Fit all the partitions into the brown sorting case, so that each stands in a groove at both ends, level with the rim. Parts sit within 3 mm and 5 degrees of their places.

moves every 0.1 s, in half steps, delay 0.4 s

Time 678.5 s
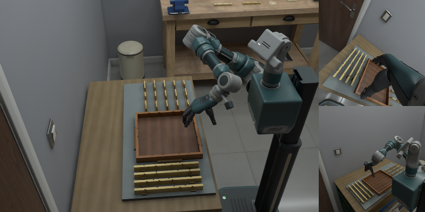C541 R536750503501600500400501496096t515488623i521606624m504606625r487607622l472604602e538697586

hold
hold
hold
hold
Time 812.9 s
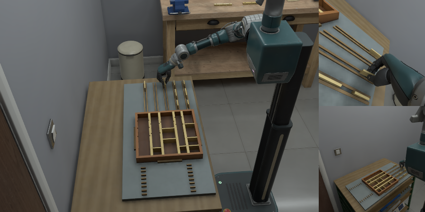C541 R501817667500600500400500493001t515538624i525553626m506555625r490540560l479539555e602743682

R472498379504456493500
R474498381505456495500r500501499l500501499
R474498381505456497500
R474498381507456496500
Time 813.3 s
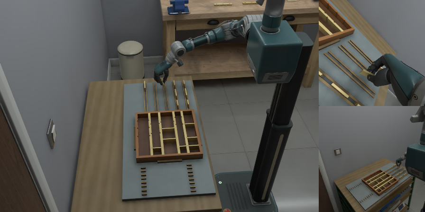C541 R497807650504600503404505471001t515538624i525553626m506555625r490541558l479540552e594743682

R474498381507456496500r499502499l500501500
R474498381507458496500
R474498381507458496500
R474498381508456498500
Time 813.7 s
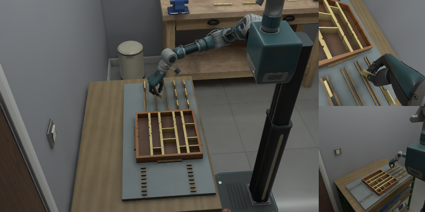C541 R490807624507599508419510442001t515538624i525553626m506555625r490541556l478541551e579750671

R474498381508456500500
R476498380508458500500
R477498382508458500500
R477498384508458500500i496489495
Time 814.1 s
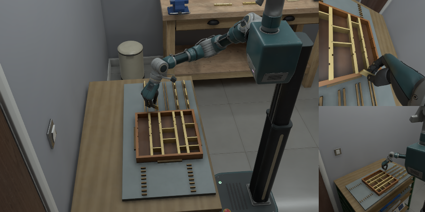C541 R484807599506598516443517420001t515538624i525553626m506555625r490543556l478542551e562755655

R479500390507460502500
R484508413507468502500
R492516444504478501500
R498512474
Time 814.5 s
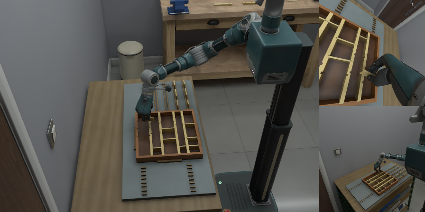C541 R478807574501597524472523407001t515538624i525553626m506555625r490543556l478542551e546753634

hold
hold
hold
hold
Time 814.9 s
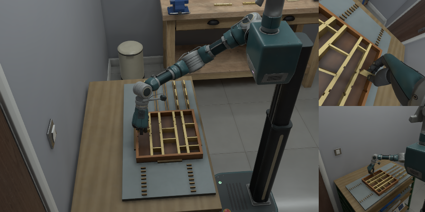C541 R473809555494596528495528404001t514538624i524553626m506555625r490543556l478542551e538748615

hold
hold
R502510500497508503500
R502518500495518505500
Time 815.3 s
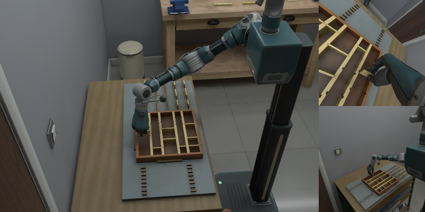C541 R473810554494596527496527404001t514538624i524553626m506555625r490543556l478542551e538748614

R505516495497514503500
R508506490
R506502492497500495500
R501502498493498489500t505519493
R500502502485490489500
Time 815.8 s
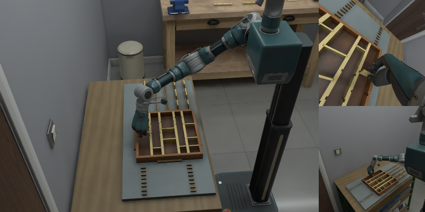C541 R473813554494596526488525404001t514538624i524553626m506555625r490543556l478542551e539750615

R501502504477484491500
R500504510468488496500
R500504516461496500500
R501504512473500500500
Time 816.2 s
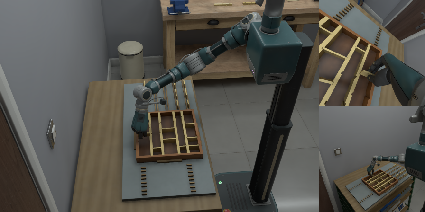C541 R474813553499598522490521403001t514538624i524552626m506555625r490543556l478542551e539750614

R501500504
hold
R501498498500500500500
hold
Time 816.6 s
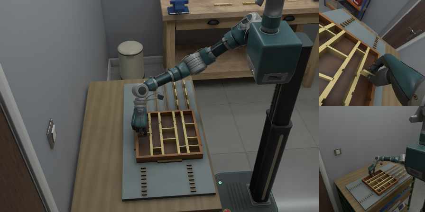C541 R473814555500600497497497400001t515538624i524553626m506555625r490543556l478542551e541752616

hold
hold
hold
R504498499
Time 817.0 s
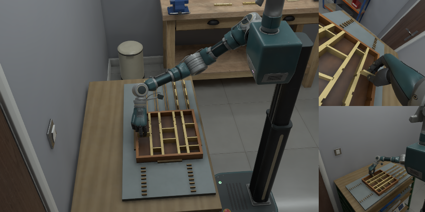C541 R473814555501600496497496400001t515538624i524553626m506555625r490543556l478542551e542753617

hold
hold
hold
R502514500
R502526500
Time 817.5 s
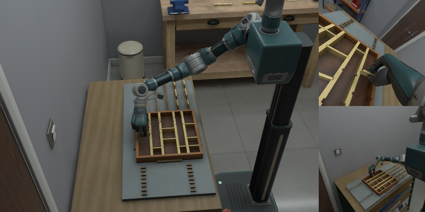C541 R473814555500600496497496400001t515538624i524553626m506555625r490543556l478542551e542753617

R504530499
R504526499
R504516501
hold
hold
